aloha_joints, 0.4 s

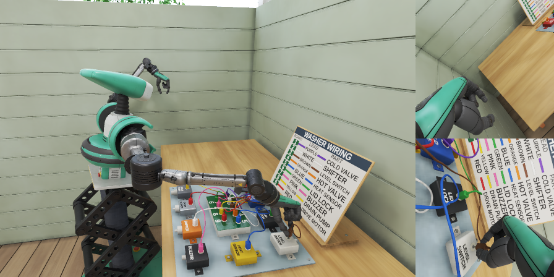R joints 103 103 -95 71 103 -45 -56, 397 -763 67, 7 -42 -90, 99 17 0, 3, tips 16 33 125, 16 57 126, 7 45 63, -10 43 56, -22 42 51. L joints 134 78 -75 91 109 -101 -8, 423 386 380, 0 -1 -100, -85 52 0, 16, tips 15 -25 124, 16 -68 125, 7 -43 74, -10 -40 65, -21 -39 60. Torso joints 205. Base. Camera -155 -1183 594, 48 82 -32, 86 -51 0
[2.336, 1.355, -1.302, 1.591, 1.906, -1.771, -0.135, 0.16, 0.015, -0.025, 0.124, 0.016, -0.068, 0.125, 0.007, -0.043, 0.074, -0.010, -0.040, 0.065, -0.021, -0.039, 0.060, 1.794, 1.800, -1.666, 1.235, 1.791, -0.782, -0.982, 0.03, 0.016, 0.033, 0.125, 0.016, 0.057, 0.126, 0.007, 0.045, 0.063, -0.010, 0.043, 0.056, -0.022, 0.042, 0.051, 0.205, 0.000, 0.000, 0.000]

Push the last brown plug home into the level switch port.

[2.336, 1.355, -1.302, 1.590, 1.906, -1.771, -0.135, 0.16, 0.016, -0.026, 0.124, 0.015, -0.069, 0.125, 0.006, -0.043, 0.074, -0.010, -0.040, 0.065, -0.021, -0.039, 0.060, 1.794, 1.795, -1.670, 1.228, 1.796, -0.780, -0.985, 0.00, 0.018, 0.046, 0.121, 0.018, 0.045, 0.121, 0.007, 0.045, 0.063, -0.010, 0.043, 0.056, -0.021, 0.042, 0.051, 0.205, 0.000, 0.000, 0.000]
